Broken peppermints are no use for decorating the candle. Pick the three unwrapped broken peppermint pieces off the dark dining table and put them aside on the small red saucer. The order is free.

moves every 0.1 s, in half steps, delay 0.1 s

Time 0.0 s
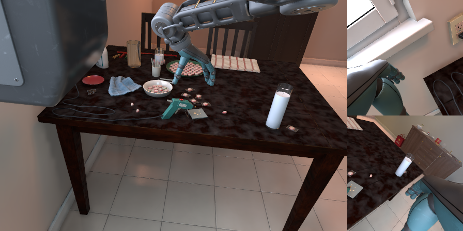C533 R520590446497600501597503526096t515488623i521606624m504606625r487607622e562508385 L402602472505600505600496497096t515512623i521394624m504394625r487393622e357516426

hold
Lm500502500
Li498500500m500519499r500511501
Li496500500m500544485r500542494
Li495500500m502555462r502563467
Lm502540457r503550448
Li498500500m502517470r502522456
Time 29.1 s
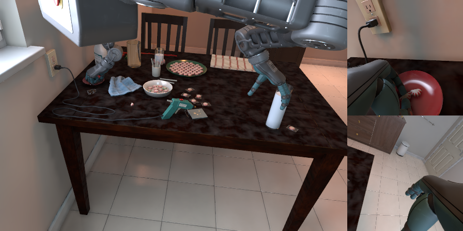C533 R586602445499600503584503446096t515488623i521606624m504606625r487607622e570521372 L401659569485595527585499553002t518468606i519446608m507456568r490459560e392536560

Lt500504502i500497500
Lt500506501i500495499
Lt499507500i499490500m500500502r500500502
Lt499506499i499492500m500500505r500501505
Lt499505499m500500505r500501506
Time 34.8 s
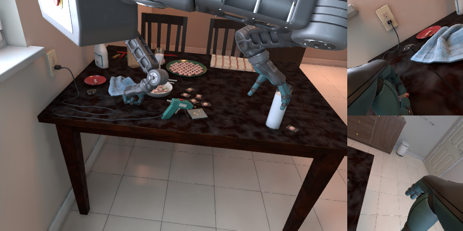C533 R586602445499600503584503446096t515488623i521606624m504606625r487607622e570521372 L459658518489598515599513489001t518466606i518444608m507456570r490460562e438559547

L467450541506488499500i501504498m500500497r500500497
L455452554506484499500
L441460568507482497500m500500497r500499498
L433470576507480497500
L428480579507480497500
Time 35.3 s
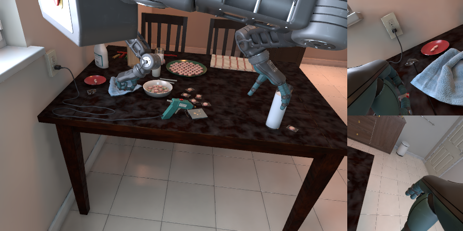C533 R586602445499600503584503446096t515488623i521606624m504606625r487607622e570521372 L446645534488598518599511505001t518466607i519444608m507456565r490459558e420546559

L428488579509480497500
L427494578509480497500e429456514
L425498577508480496500e433456510
L422500578508480496500
L420502574508480496500
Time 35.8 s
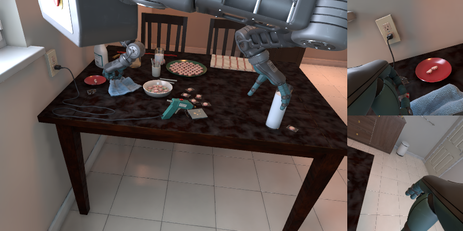C533 R586602445499600503584503446096t515488623i521606624m504606625r487607622e570521372 L428643553488597523597507522001t518466607i519444608m507456565r490459558e404537562

L418506570508480496500
L419508568508480496500
L425508560508482496500
L433506548508486496500
L445506535505488496500
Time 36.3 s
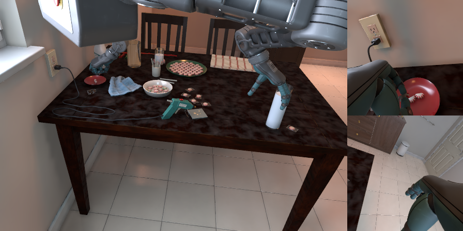C533 R586602445499600503584503446096t515488623i521606624m504606625r487607622e570521372 L407645570488595527592501539001t518466607i519444608m507456565r490459558e389529561

L457504527504490498500
L478502514
L492500504
hold
hold
L491520516
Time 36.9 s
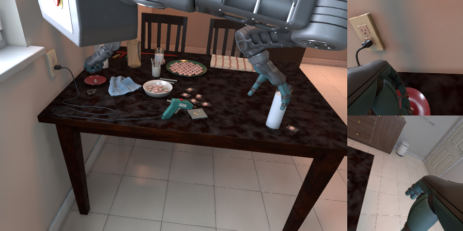C533 R586602445499600503584503446096t515488623i521606624m504606625r487607622e570521372 L400646575488595529590498544001t518466607i519444608m507456565r490459558e384526559

L486538531
L486544531
L491540520
L496532509
L498522503
